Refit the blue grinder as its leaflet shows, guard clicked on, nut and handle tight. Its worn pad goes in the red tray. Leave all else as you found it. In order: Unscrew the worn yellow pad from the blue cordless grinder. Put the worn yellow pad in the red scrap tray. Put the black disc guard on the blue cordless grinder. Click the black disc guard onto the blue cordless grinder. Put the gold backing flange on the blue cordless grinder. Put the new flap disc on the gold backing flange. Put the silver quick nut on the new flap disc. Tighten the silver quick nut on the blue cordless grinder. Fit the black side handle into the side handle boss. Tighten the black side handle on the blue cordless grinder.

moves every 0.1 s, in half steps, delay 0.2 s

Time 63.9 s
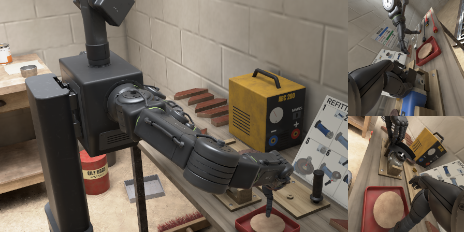C523 R561687519500600500516500599080t513478596i518601597m503602598r489602595l476598578e516610445 L529683563534594509417525550000t514465603i517455605m503460605r490459602l479462591e470654642

Le504496501
hold
hold
hold
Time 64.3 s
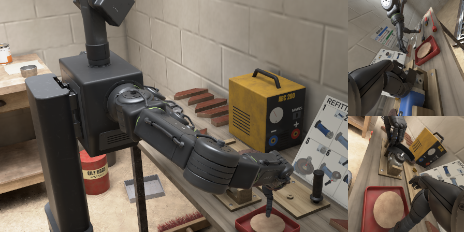C523 R561687519500600500516500599080t513478596i518601597m503602598r489602595l476598578e516610445 L529685563534594509417525550000t514465603i517455605m503460605r490459602l479462591e470654642

Lt499463474i498528482m502511493l501500500
hold
hold
hold
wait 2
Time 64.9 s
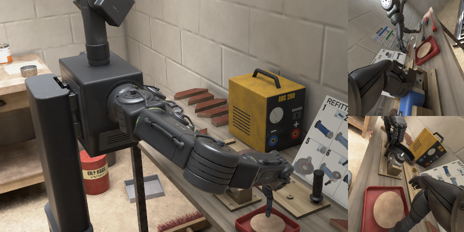C523 R561687519500600500516500599080t513478596i518601597m503602598r489602595l476598578e516610445 L529685563534594509417525550000t514465603i517455605m503460605r490459602l479462591e470654642

L497500500502502501500t498479490i499515493m501506497r500502499l500500499
Lt499500500i500501500m500501500r500501500l500499500
Lt500501500i499499500m500499500r500499500
L497500500500500500500i499498500m500498500r500498500l499498501
Lt499500499i500498499m500497499r500497500l500498500
L497496500t499501499i500498499m500497499r500496500l500497500
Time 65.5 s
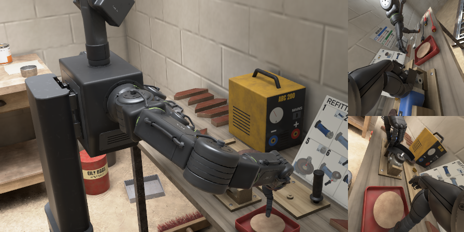C523 R561687519500600500516500599080t513478596i518601597m503602598r489602595l476598578e516610445 L529685563533594509417524551000t515468604i517454606m502459605r490458602l479461591e470653642

L499482502t499509500i500492500m500488500r500492500l499488501
L500464500498496499500t498516500i500486500m500484501r500488500l499482501
L507454500495482504500t499519501i500484500m501485501r500486500l499480501
L515452496491468509500t499518501i500483500m501483501r500484501l500480500e544470475
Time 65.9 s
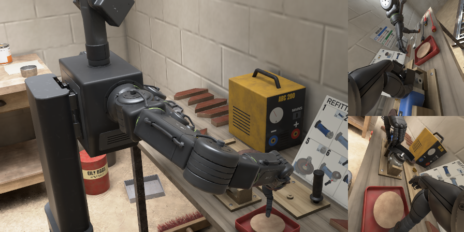C523 R561687519500600500516500599080t513478596i518601597m503602598r489602595l476598578e516610445 L529683563533594509417524550011t514473604i517448605m502450605r490451602l477453592e471653642

L521464495488458514500i500488500m501485500r500483500l499483500e591392481
L524478497488454514500l500490500e616328481
L525492503488452514500l500496499e609312474
L526498508489450512500e585332455
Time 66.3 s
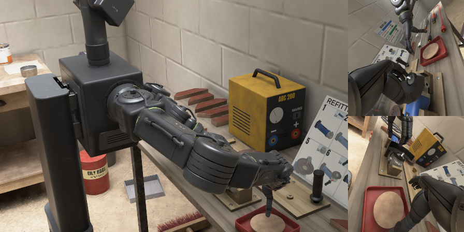C523 R560687519500600500516500599080t513478596i518601597m503602598r489602595l476598578e516610445 L531677562527596509409522535051t512493605i517429605m503430606r490431602l476427592e482641640

L531498507486438517500r500499500e569350433
L540498506481422521500e557368415
L545502502478412524500e544400409
L546508501478410524500e533432411
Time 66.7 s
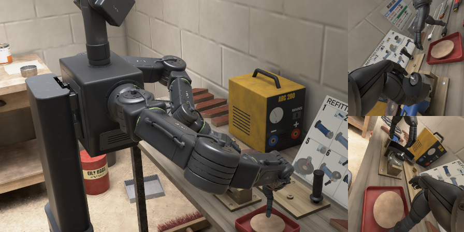C523 R561687519500600500516500599080t513478596i518601597m503602598r489602595l476598578e516610445 L536677562516598509401516505054t512494605i517427605m504427605r490427602l477429593e495615631

L536518501482430519500e520472433
L522528501489458512500e509508462
L509528501495480504500
L500522503
